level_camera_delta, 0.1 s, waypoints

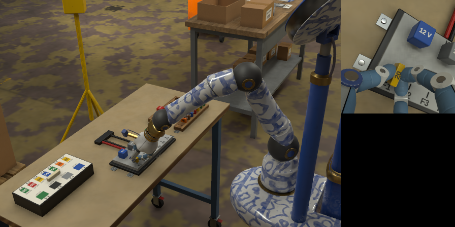R -170 970 1337, -46 84 29, 52 -1 85, 3, tips 0 -11 145, 5 7 143, -4 8 143. Base. Camera 1023, -2 50 86, 100 3 0

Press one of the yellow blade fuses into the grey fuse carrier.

R500523500500498499546t500536469i464474453m535474455 B500499500
